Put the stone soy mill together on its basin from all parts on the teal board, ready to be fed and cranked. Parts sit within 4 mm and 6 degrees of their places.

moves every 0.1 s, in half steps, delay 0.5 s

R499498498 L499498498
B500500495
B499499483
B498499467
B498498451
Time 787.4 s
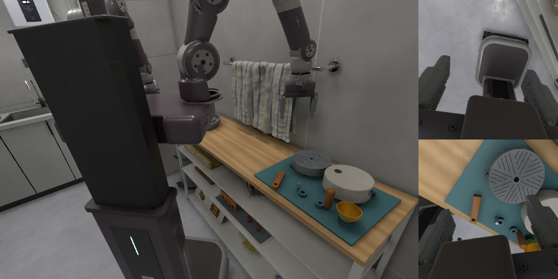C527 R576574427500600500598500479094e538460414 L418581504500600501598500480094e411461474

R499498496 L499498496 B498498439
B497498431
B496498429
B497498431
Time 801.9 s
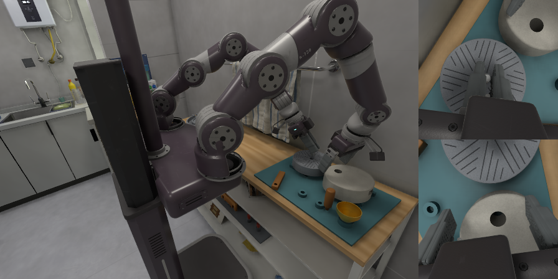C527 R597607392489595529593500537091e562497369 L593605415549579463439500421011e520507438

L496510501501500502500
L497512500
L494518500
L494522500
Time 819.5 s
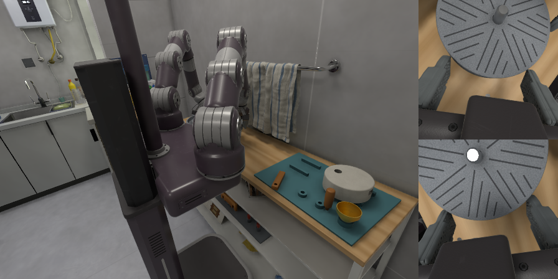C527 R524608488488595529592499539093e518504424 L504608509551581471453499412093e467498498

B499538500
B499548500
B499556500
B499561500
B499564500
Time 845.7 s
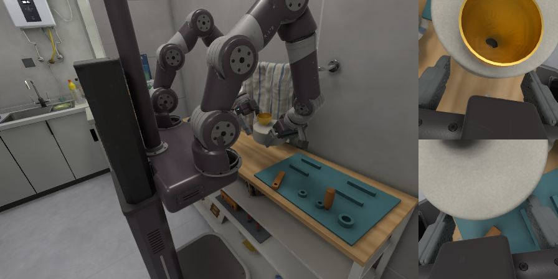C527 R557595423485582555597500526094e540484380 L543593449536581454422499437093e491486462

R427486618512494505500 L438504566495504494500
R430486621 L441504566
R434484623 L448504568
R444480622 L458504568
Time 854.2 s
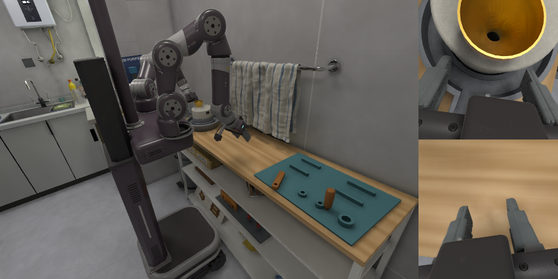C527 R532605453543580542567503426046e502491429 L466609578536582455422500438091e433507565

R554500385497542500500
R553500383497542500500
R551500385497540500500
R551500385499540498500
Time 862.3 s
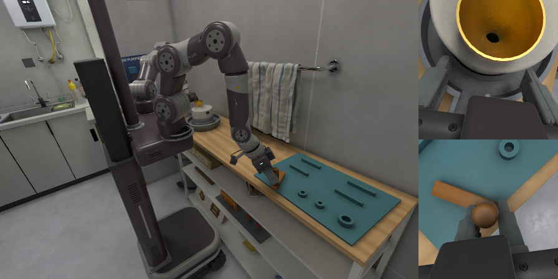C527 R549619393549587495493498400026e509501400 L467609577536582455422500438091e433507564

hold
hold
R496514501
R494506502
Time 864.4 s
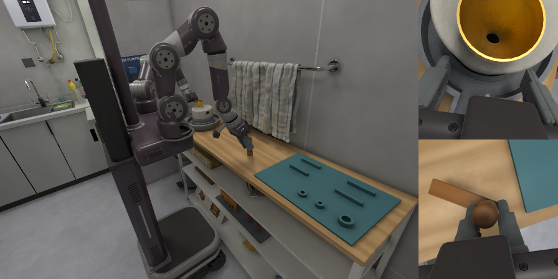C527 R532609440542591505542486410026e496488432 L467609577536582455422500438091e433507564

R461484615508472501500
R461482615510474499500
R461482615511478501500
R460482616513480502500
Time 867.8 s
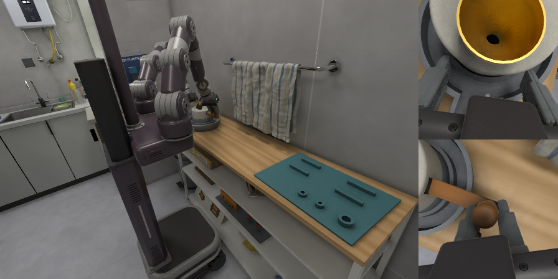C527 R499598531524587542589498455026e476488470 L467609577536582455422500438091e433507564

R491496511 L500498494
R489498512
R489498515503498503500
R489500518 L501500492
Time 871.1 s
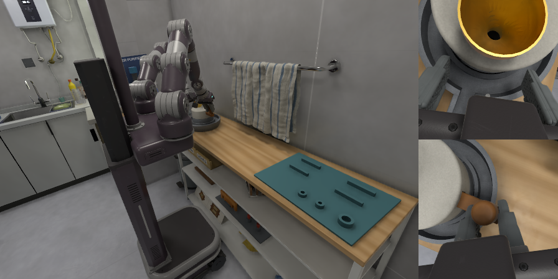C527 R492597541523586545589500455026e472490474 L466609578536582455422500437094e432507564

hold
hold
hold
L499498496
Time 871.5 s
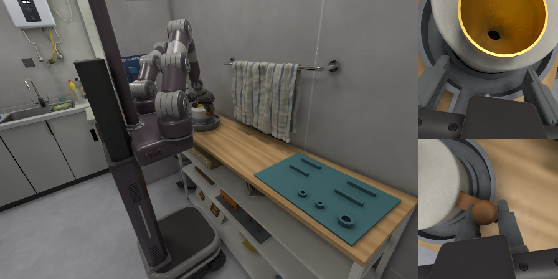C527 R493597540523586545589500455025e472490474 L466609578536582455422500437094e432507564

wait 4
R500500494
R502500493
hold
L500496497
hold
hold
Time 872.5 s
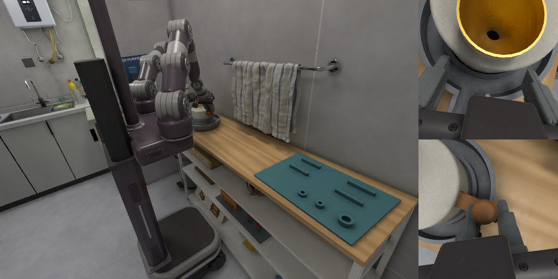C527 R493597540523586545589500455025e472490474 L466609578536582455422500437094e432507564

hold
R500498494 L495494504
L489490509
R502496496 L477478517
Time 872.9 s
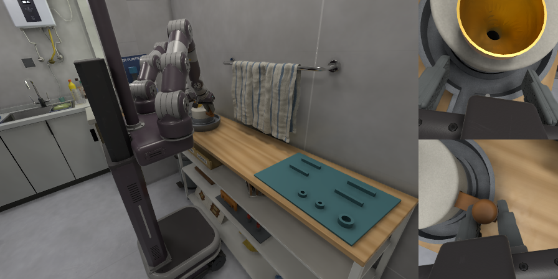C527 R493597540523586545589500455025e472490474 L466609578536582455422500437094e432507564

R502494496502500499500 L467466520
L456452514
L449442505
R499496496 L445436494
L448438489
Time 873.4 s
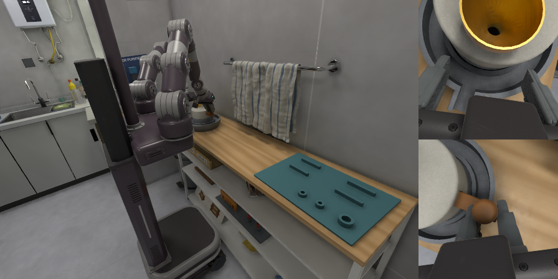C527 R493597540523586545589500455025e472490474 L464608579536582455422500437094e431507564

L460452490500502500500
L475468492
R500498497 L488484495
hold
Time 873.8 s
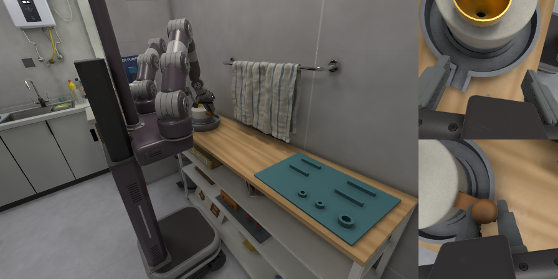C527 R493596540523586546589500455025e472490474 L455598582536582456423500437094e425502562

hold
hold
R500496497
hold
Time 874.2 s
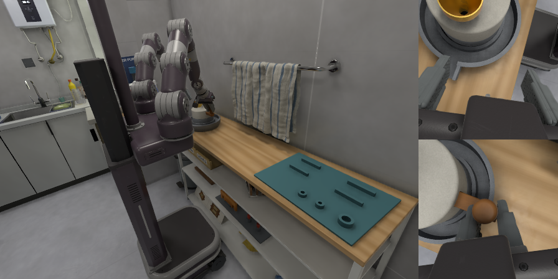C527 R493596540523586546589500455025e472490474 L448589581536582456422501437094e420495557

R500494497
hold
R499494496
hold
hold
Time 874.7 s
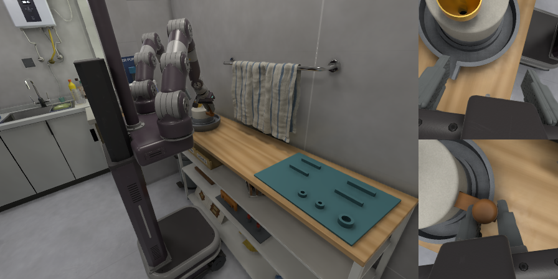C527 R493596540523586545589500455025e472490474 L447589581536582455422500437094e420495557

R495496494502504499500
R489496491503508497500
R485498489505510496500
R484498487503510495500
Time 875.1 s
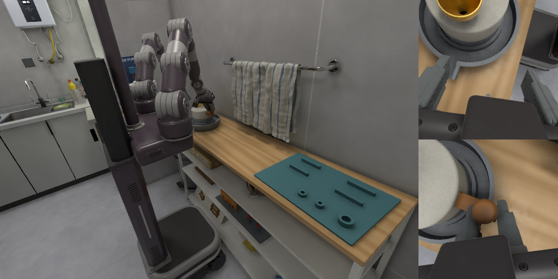C527 R493596540523586545589500455025e472490474 L448589581536582455422500437094e420495557

R488498489503508497500
hold
hold
hold
R499500496
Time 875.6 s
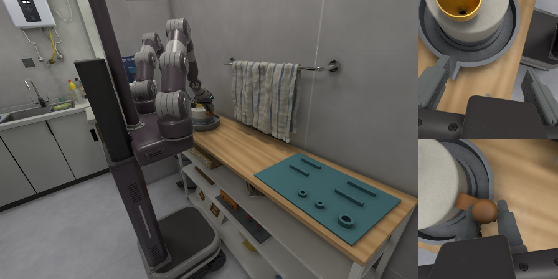C527 R492596539527585546587499450024e470490474 L448589581536582455422500437094e420494557

R499502496
R499506496498500501500
R498510494497500500500
R499512493497500500500
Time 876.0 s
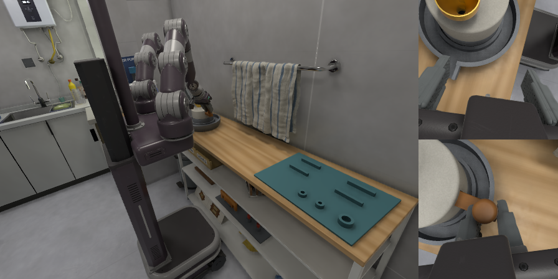C527 R490596538530584546585498447024e468490474 L448589581536582455422500437094e420494557

R499512493
R499514493
hold
hold
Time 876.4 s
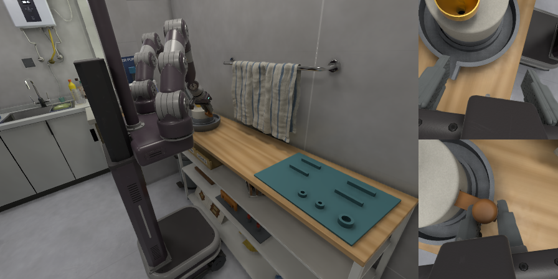C527 R490597538530584545585498447024e469490474 L447589581536582455422500437094e420495557

R500512494
hold
hold
R502510496497500503500
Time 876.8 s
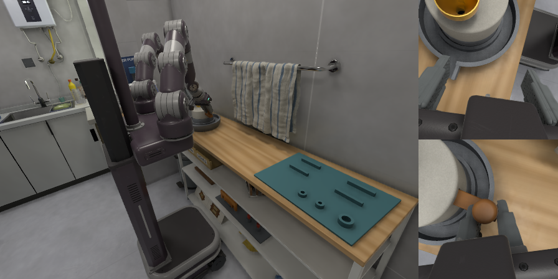C527 R490597538530584545585498447024e468491475 L447589581536582455422500437094e420495557

R502508496
R503504497
R503500497500500503527
R503498497
R503496497
hold
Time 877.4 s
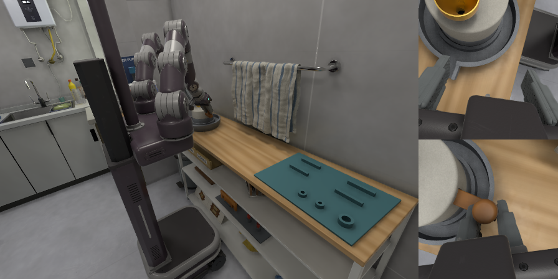C527 R490597538530584545585498447024e469491475 L447589581536582455422500437094e420495557

R499496496
R496488493
R491476487
R486460478
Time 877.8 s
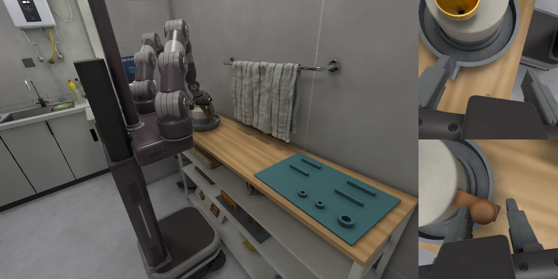C527 R491598538528585545585500447051e469490474 L447589581536582455422500437094e420495557

R484446472
R484434469
R485426471
R485422473
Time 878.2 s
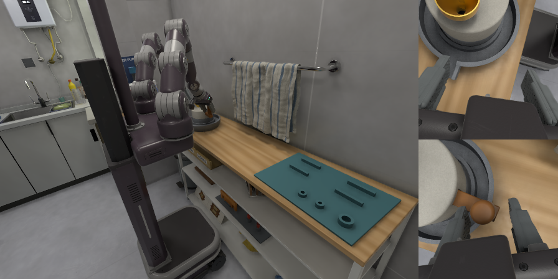C527 R491596538528585545585500447051e469489473 L447589581536582455422500437094e420495557

R484424475
R486436478
R490454482
R495476491
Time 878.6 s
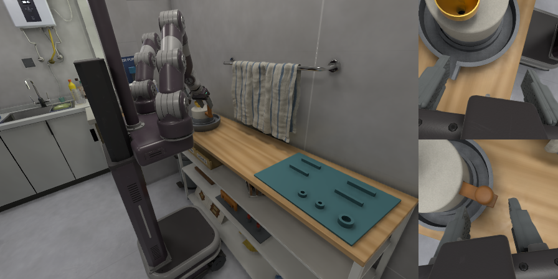C527 R487586533528584545585500447051e467482464 L447589581536582455422500437094e420495557

R497490497
hold
hold
hold
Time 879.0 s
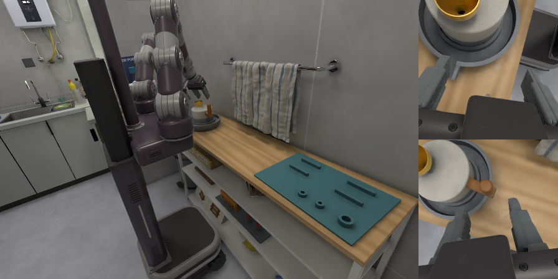C527 R485571528528584546585500447051e464475451 L447589581536582455422500437094e420495557

hold
hold
hold
hold
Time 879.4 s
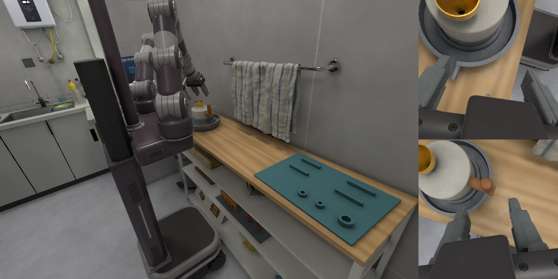C527 R484568527528584545585500447051e464474448 L447589581536582455422500437094e420495557

hold
hold
hold
hold
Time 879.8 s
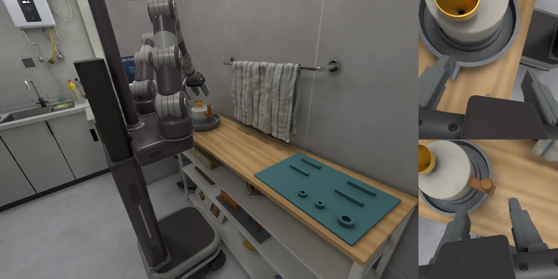C527 R484568527528584545585500447051e464474448 L447589581536582455422500437094e420495557

hold
hold
hold
hold
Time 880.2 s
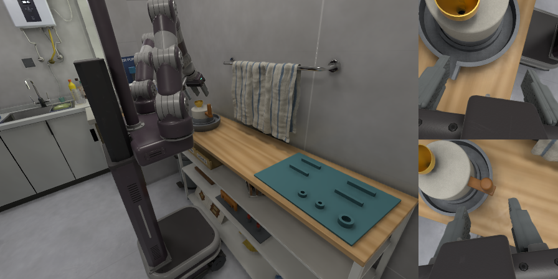C527 R484568527528584545585500447051e464474448 L447589581536582455422500437094e420495557

done
